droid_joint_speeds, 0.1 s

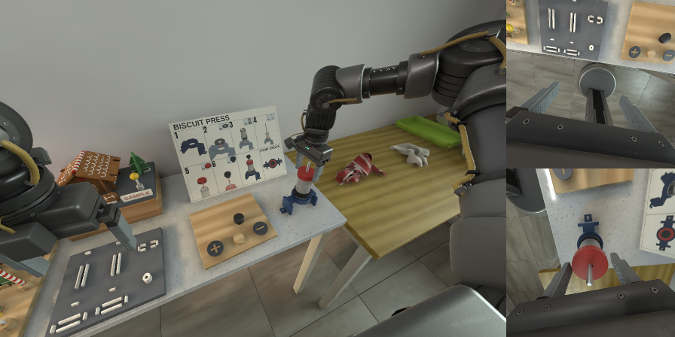R joints 123 39 -131 99 -67 21 -137, 537 -355 1018, 0 0 -100, 97 22 0, 71. L joints 142 29 -105 137 -62 38 -158, 343 173 1153, 0 0 -100, 0 -100 0, 110. Torso joints 735. Base. Camera 131 -27 1441, 73 -24 -64, -31 -95 0

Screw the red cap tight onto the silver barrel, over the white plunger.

[0.03, -0.02, -0.07, 0.01, 0.07, 0.01, -1.11, 0.51, 0.00, 0.00, 0.00, 0.01, 0.00, -0.01, 0.00, 0.00, 0.002, 0.000, 0.000, 0.00]
